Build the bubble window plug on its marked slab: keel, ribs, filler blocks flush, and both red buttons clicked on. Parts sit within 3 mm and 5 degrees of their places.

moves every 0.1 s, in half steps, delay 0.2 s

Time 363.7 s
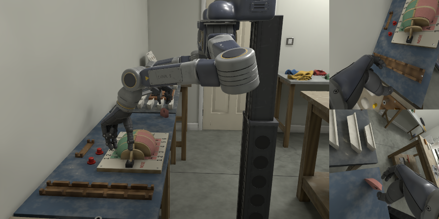C516 R498620707497597478583515553041t515518624i524574625m506575625r490540566l479539560e545549669 L463593468511597480578479442066t515494624i524413626m506412625r490460566l479461560e545526425

R505500503 L476482411507476491500e486486498
L481486434503484493500
L490490461501490496500
L497494482
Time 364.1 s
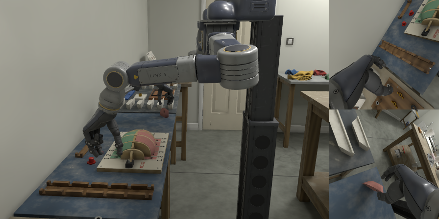C516 R499621708496597478588514545041t515518624i524574625m506575625r490540566l479539560e543549669 L458589447522597488587475457066t515494624i524413626m506412625r490460566l479461560e543523425

L501498494500498500500
hold
hold
hold
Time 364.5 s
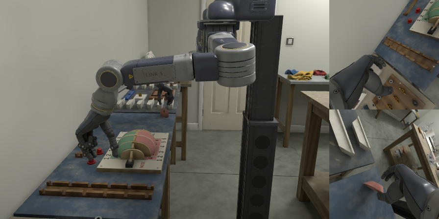C516 R499621708496597478588514546041t515518624i524574625m506575625r490540566l479539560e543549669 L457588444524597489588474459066t515494624i524413626m506412625r490460566l479461560e542523425

hold
R500498500 L502500502
hold
L502500502
